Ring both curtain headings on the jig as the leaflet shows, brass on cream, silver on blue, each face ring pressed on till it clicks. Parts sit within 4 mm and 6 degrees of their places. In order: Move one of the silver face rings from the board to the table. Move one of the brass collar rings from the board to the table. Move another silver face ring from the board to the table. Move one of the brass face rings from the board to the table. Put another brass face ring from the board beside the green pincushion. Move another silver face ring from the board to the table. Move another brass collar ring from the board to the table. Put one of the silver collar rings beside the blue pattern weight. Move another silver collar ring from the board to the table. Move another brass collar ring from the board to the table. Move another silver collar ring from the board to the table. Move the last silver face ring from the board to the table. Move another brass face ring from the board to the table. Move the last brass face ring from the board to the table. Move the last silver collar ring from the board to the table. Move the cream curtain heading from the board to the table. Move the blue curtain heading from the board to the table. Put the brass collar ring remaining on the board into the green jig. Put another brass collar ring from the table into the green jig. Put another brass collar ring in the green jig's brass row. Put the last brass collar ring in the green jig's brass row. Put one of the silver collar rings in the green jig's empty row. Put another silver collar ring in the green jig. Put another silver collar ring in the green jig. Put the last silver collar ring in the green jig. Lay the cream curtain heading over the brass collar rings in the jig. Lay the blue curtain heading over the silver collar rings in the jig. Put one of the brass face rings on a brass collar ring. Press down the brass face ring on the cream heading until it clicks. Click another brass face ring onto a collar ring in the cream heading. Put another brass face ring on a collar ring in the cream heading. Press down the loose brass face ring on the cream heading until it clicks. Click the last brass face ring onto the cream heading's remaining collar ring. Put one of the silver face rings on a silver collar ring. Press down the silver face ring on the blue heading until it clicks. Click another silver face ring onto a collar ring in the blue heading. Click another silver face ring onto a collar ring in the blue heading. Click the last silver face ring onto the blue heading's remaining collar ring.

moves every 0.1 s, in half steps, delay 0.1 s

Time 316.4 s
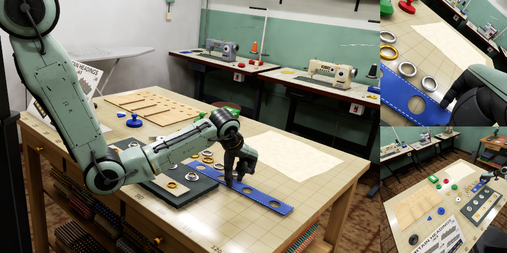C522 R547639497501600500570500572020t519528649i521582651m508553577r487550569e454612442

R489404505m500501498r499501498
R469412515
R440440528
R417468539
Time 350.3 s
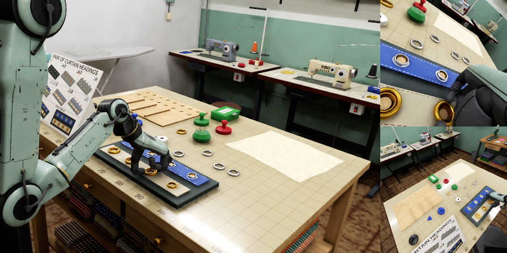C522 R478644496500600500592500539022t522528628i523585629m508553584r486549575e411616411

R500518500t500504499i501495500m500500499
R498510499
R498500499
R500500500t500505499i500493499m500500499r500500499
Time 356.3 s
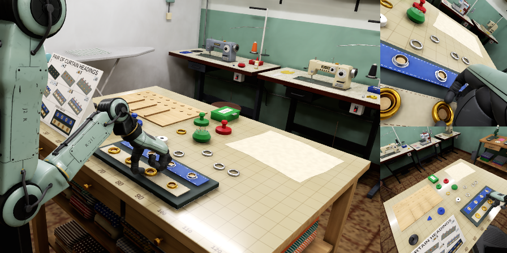C522 R478643496500600499592500539023t522527629i522584631m508554576r486552567e411616411

R500498500t500498500i500502500
R500496500t500498500i500502500
R502476504t500496501i500505500m500500501r500499501
R503444510t500497500m500499506r500498506
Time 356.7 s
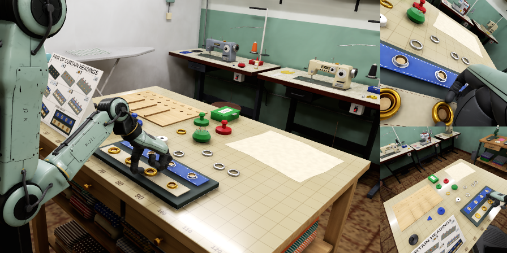C522 R478642496500600499592500539026t522525629i522586631m508554576r486552567e411616412

R506436532500498500500m500500507r500497508
R515448565500496500500m500500507r500497508
R518468587500496500500m500500507r500499506
R521488597500496500500r500500504
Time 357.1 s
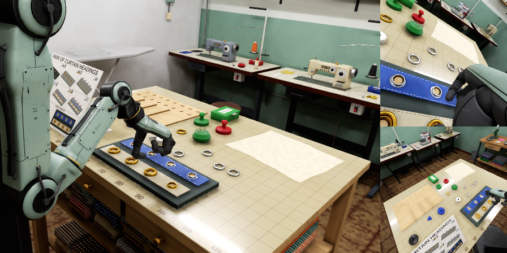C522 R481630509500600500591500541030t522523629i522590631m508553585r486548577e421618428

R521498600500496500500m500499504r500500503
R521498600502496501500
R523498598502496501500
R523500598503496500500
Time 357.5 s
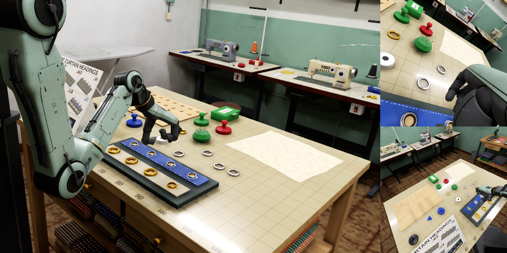C522 R486629531499600499590501544030t522523629i522590631m508552589r486548579e430616447

R521500600503494500500
R521500600
R521500600501496498500
R521500600501494498500
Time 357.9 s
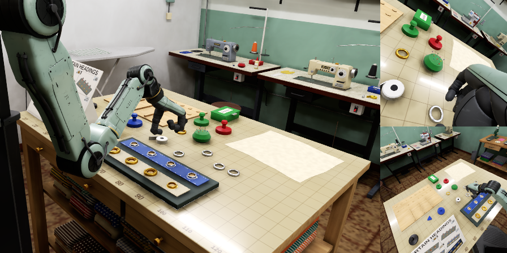C522 R490630550499600499588501547030t522523629i522590631m508552589r486548580e437610465

R523500598
R523500598503496500500
R523502598503496500500
R523508598504496498500
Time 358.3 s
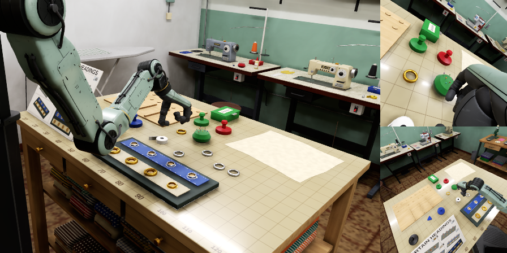C522 R495630573499600498587501550030t522523629i522590631m508552589r486548580e442600482

R520518591504496498500
R517528579503496500500
R515534568503496500500
R514538559
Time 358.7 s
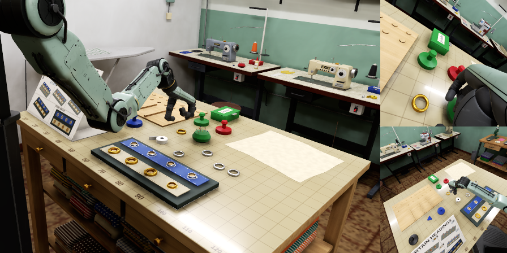C522 R500635594499600498585501553030t522523629i522590631m508552589r486548580e447589495

R511536545504498498500
R505522524
hold
hold
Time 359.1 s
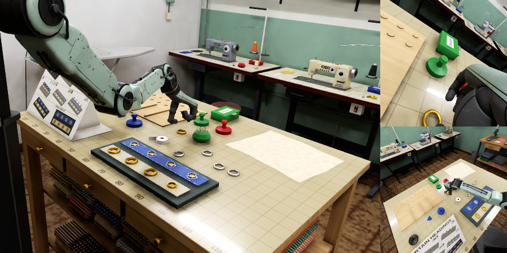C522 R501640601500600499584500554030t522523629i522590631m508552589r486548580e448584500

hold
R501528498
R501554498502500501500
R501556498
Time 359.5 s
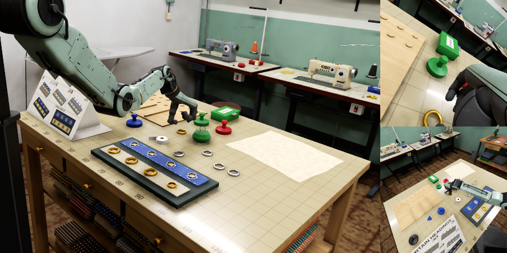C522 R501646600500600500584500554030t522523629i522590631m508552589r486548580e448584500

R501540498
R500520500
R498506499
Ri499500500
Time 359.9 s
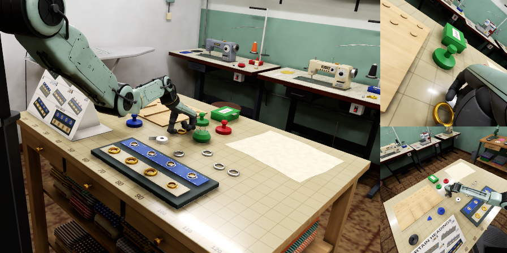C522 R501651600500600501584500554030t522523629i522590630m508552589r486548580e448584500

Ri499500500
Rt500501500i500498500
Rt500505500i500495500
R501504498
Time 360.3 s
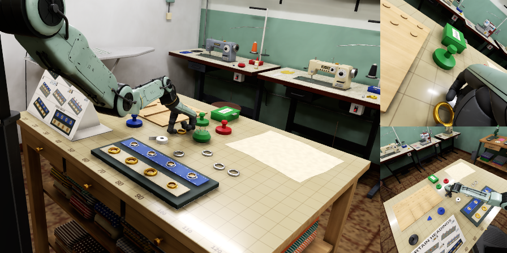C522 R501651600500600501584500554027t522524629i522588630m508552589r486548580e448584500

Ri500495500
Rt500503500i500496501
Rt500499499i500499500
Rt500502499i500498499m500500498r500501498
Rm500500496r500500496
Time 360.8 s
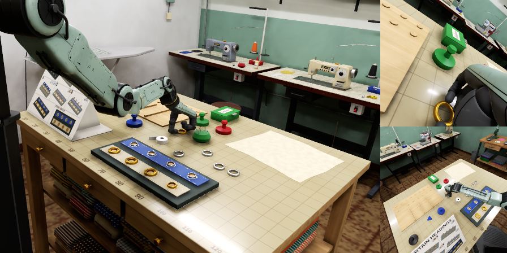C522 R502651600500600501584500554023t522527628i523585629m508552588r486549578e448584500

R498502499t500504500i500497500
Rt501503500m500500496r500500497
Rm500500496r500500497
Rt501503499i501496499m500500496r500500497
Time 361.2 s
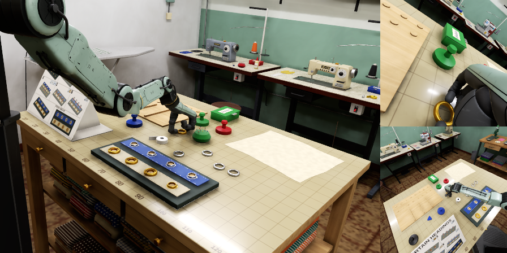C522 R501651600500600501584500554022t522527629i522585630m508553583r486549574e448584500

Rm500500496r500501497
R500496500
R500464500m500501497r500501497
R500428497
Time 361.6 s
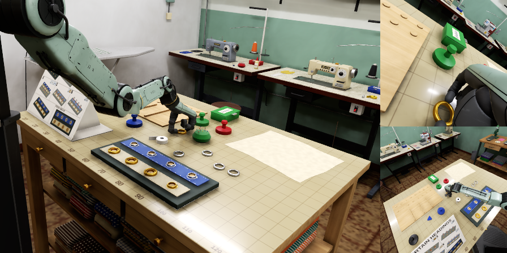C522 R502646600500600501584500553022t523528629i523584630m508553579r486550571e448585499

R499412484500502500500
R499412467500506500500r500501499
R500438443499510502500
R499470420497512500500
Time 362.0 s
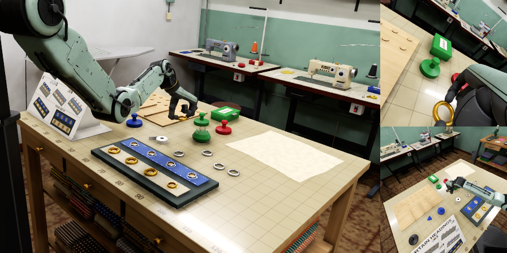C522 R501631593500600502587499550022t523528629i523584630m508554578r486550569e447590494

R498490404497514500500
R496496396499518502500
R496500390497518500500
R496502390497518500500
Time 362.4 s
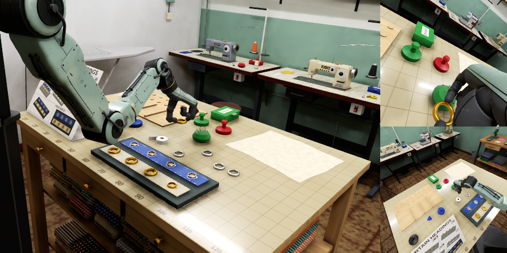C522 R500630570500600501592499539022t523528629i523584630m508554578r486551569e443602479

R496502390497518500500
R497502389497518500500
R498500390497518500500
R497500389497518500500
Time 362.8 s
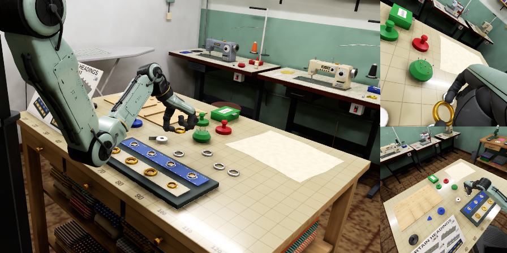C522 R499630546501600501597499526022t523528629i523584630m508554578r486551569e438611463

R496502390499518502500
R496502390499518502500
R497500389497518500500
R498500390497518500500
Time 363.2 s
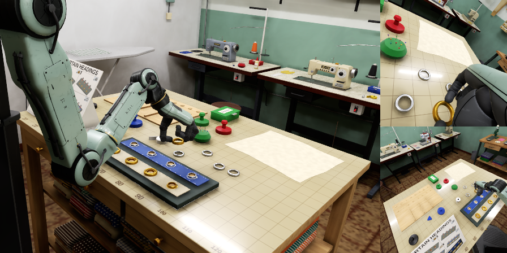C522 R498630519500600502599499511022t523528629i523584630m508554578r486551569e432616447

R497502392497518500500
R496502390497520500500
R497504389497520500500
R497508389497518500500
